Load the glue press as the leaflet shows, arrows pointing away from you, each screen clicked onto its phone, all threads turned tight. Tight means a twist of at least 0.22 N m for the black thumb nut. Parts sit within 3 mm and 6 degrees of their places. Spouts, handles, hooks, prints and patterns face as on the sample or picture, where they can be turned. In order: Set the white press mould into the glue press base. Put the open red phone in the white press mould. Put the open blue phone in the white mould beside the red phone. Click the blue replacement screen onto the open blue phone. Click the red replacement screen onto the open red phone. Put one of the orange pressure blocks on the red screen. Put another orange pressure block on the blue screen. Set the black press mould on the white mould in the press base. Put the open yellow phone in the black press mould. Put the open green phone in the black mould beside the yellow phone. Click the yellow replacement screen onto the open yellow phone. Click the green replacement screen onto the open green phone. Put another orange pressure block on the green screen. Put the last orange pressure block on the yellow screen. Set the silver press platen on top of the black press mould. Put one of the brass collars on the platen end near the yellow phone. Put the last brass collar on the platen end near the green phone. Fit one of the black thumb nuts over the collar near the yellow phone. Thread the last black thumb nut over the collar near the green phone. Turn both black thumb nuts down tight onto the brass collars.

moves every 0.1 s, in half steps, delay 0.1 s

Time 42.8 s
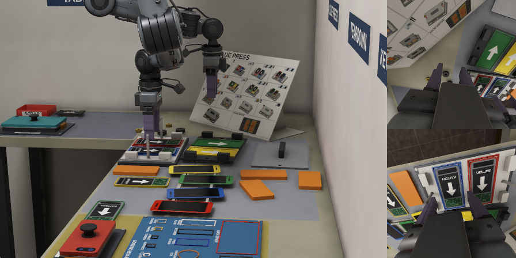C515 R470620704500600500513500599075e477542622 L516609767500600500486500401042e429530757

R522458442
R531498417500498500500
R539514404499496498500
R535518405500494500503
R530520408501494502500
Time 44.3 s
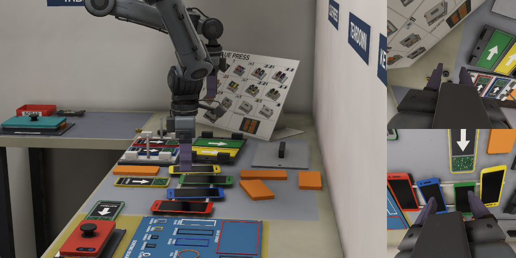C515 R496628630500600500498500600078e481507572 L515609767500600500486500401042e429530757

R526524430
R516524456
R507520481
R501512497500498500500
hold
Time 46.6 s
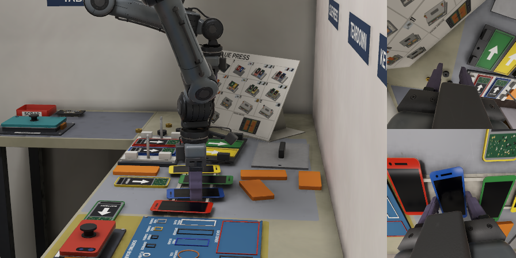C515 R500638620500600500497500600066e481509574 L516609767500600500486500401042e429530757

R493468522500506500500
R486470540500512500500
R482474548500524500500
R481476551500536500500
R481478551500550500500
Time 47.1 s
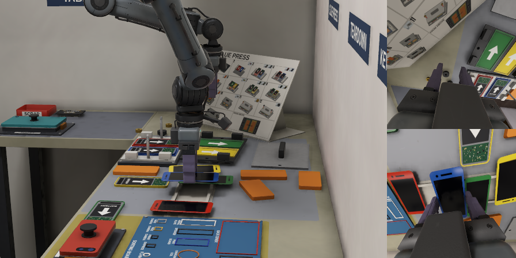C515 R496629631500600500520500598066e479509573 L516609767500600500486500401042e429530757

R481480551500560500500e492520513
R481482551498568501500e491522516
R482482553500572500500
R481482554500572500500
R481482554500572500500
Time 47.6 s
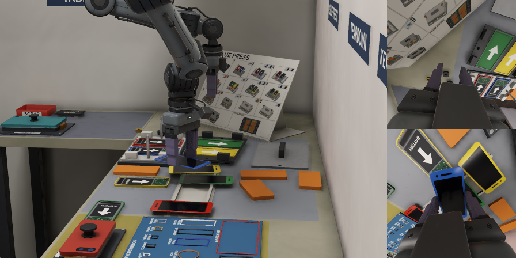C515 R491625644500600500572500570066e475515577 L515609767500600500486500401042e429530757

R481482554500572500500
R479484552500572500500
R481484551500572500500
R481484554500572500500
R481484554500572500500
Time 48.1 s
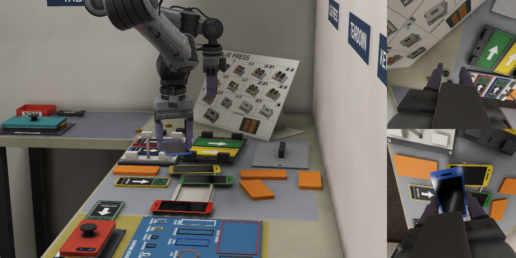C515 R486620659500600500600500508066e465524585 L516609767500600500486500401042e429530757

R479484552500572500500
R481484551500572500500
R481484554500572500500
R481484554500572500500
R482482553500572500500
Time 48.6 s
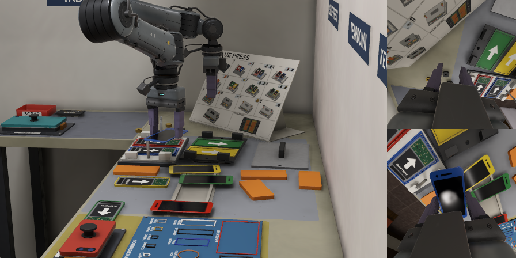C515 R480616674500600500581500441066e451532596 L515609767500600500486500401042e429530757

R482482553500572500500
R481484554502570499500
R481484554501570497500
R484484552500570500500
R482486553500564500500
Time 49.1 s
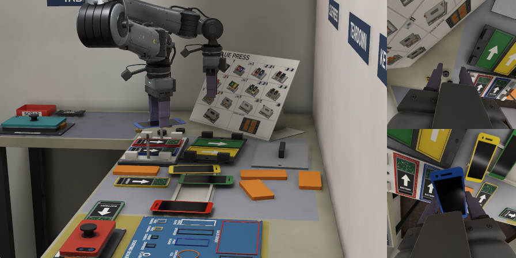C515 R475611689500600500525500403066e451536604 L516609767500600500486500401042e429530757

R476490554500556500500
R482500553500544500500
R482514548500530500500
R485532539500516500500
R492546527502508499500
